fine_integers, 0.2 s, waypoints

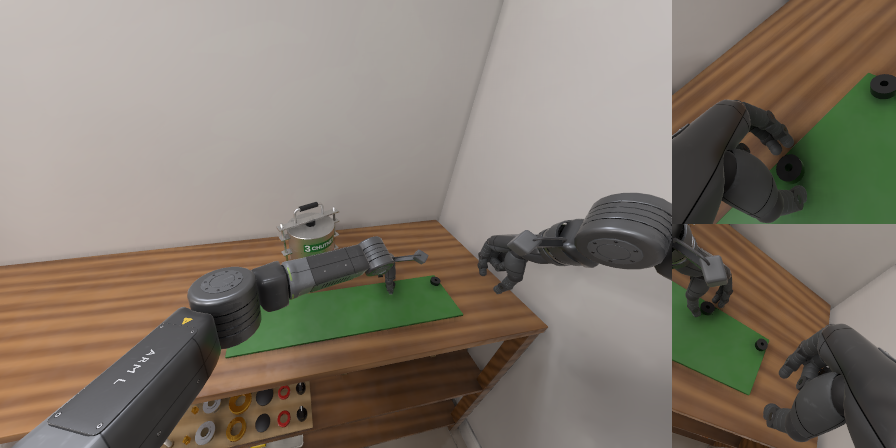R 440 -329 202, 0 0 -100, 100 9 0, 17, tips 15 25 124, 15 71 126, 6 43 75, -10 40 66, -21 39 59. L 589 -174 28, -5 -24 -97, -98 20 0, 42, tips 15 -18 124, 23 -76 126, 6 -75 125, -10 -40 66, -21 -39 60. Base. Head -1 29. Camera 117 -4 552, 84 -1 -55, -1 -100 0
43980,-32872,20202,21193,23165,51,1742,1517,2471,12436,1502,7105,12561,606,4321,7459,-970,4003,6575,-2146,3935,5923,58899,-17367,2817,18627,-22737,2280,4205,1512,-1845,12422,2347,-7553,12586,590,-7547,12519,-967,-3978,6644,-2139,-3895,6017,0,0,0,-90,5128

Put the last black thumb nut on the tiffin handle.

43977,-32878,20208,21194,23167,56,1672,1531,2473,12436,1494,6992,12546,655,4335,7514,-974,4013,6555,-2125,3934,5926,58887,-17347,2521,18640,-22740,2279,4267,1490,-1758,12456,2343,-7547,12588,590,-7564,12524,-975,-3987,6591,-2098,-3894,5934,2,17,3,-93,5128
